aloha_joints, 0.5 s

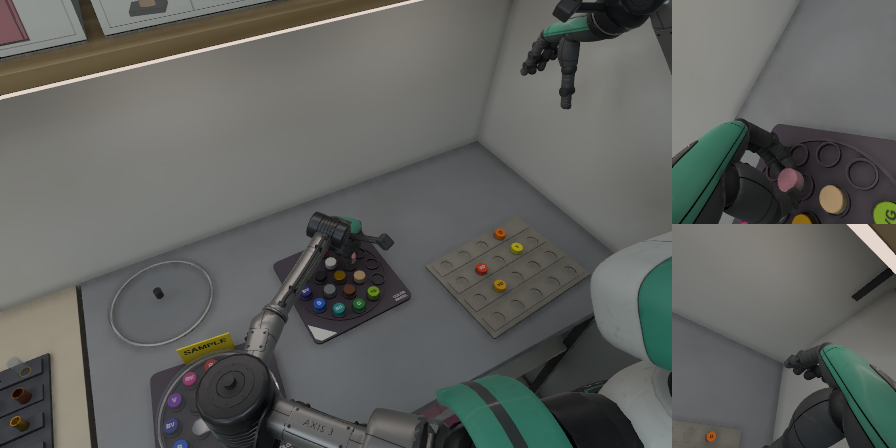R joints 104 22 -42 80 51 -114 36, 570 -133 424, 0 0 -100, 100 0 0, 96, tips 15 -12 123, 21 106 124, 4 106 125, -13 107 122, -28 104 102. L joints 79 60 -78 98 72 -50 12, 581 220 51, 0 1 -100, -88 47 0, 18, tips 15 -31 124, 24 -64 125, 7 -64 125, -10 -42 56, -22 -42 51. Torso joints 224. Base. Camera -14 377 821, 66 -14 -73, -24 -97 -3
[1.387, 1.041, -1.360, 1.710, 1.261, -0.881, 0.211, 0.19, 0.015, -0.031, 0.124, 0.024, -0.064, 0.125, 0.007, -0.064, 0.125, -0.010, -0.042, 0.056, -0.022, -0.042, 0.051, 1.813, 0.379, -0.728, 1.389, 0.895, -1.994, 0.635, 1.00, 0.015, -0.012, 0.123, 0.021, 0.106, 0.124, 0.004, 0.106, 0.125, -0.013, 0.107, 0.122, -0.028, 0.104, 0.102, 0.224, 0.000, 0.000, 0.000]

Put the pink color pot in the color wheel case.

[1.359, 1.028, -1.368, 1.687, 1.243, -0.848, 0.207, 0.04, 0.017, -0.046, 0.119, 0.023, -0.057, 0.123, 0.006, -0.056, 0.122, -0.011, -0.042, 0.057, -0.022, -0.042, 0.051, 1.813, 0.379, -0.727, 1.389, 0.895, -1.994, 0.635, 1.00, 0.015, -0.012, 0.123, 0.021, 0.106, 0.124, 0.004, 0.106, 0.125, -0.013, 0.107, 0.122, -0.028, 0.104, 0.102, 0.224, 0.000, 0.000, 0.000]
